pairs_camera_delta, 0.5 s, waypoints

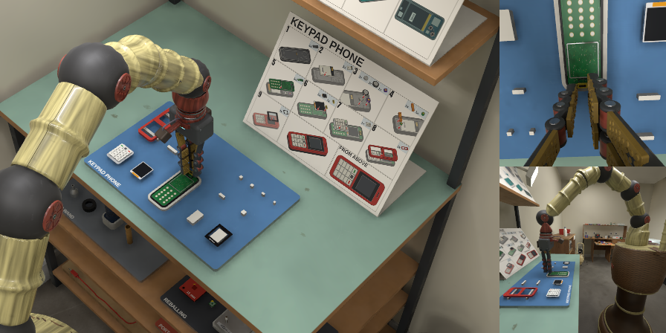R -130 0 1901, -3 65 76, -73 -54 43, 13. Camera 1502, 3 -65 -76

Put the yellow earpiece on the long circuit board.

position x=-2 y=+4 z=+6 rotation rx=+0.2 ry=-0.2 rz=+0.2 grip=-3
